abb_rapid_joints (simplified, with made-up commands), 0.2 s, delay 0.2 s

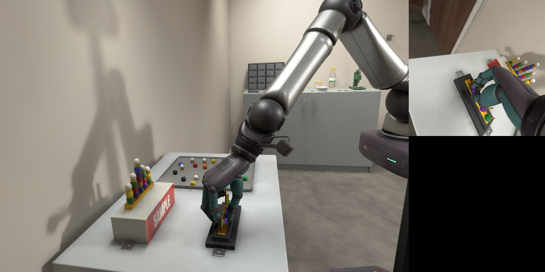R joints -9 46 19 86 -50 16 43, 638 244 39, 0 0 -100, 94 33 0, 7, tips 15 36 124, 24 57 125, 6 58 125, -10 43 56, -22 42 51. Torso joints 634. Base. Camera 691 768 365, -3 -96 -26, -100 5 -5
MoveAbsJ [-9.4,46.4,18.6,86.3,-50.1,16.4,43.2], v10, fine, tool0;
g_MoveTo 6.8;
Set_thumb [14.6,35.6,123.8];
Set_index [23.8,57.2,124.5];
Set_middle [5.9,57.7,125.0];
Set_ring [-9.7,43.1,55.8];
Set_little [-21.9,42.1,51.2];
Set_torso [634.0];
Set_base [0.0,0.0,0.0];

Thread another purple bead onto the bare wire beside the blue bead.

MoveAbsJ [-9.5,46.4,18.5,86.3,-50.2,16.3,43.4], v10, fine, tool0;
g_MoveTo 9.2;
Set_thumb [14.7,33.3,123.8];
Set_index [23.7,59.4,124.5];
Set_middle [6.0,59.7,125.0];
Set_ring [-9.8,43.2,55.7];
Set_little [-21.4,41.4,51.4];
Set_base [0.0,0.1,0.0];
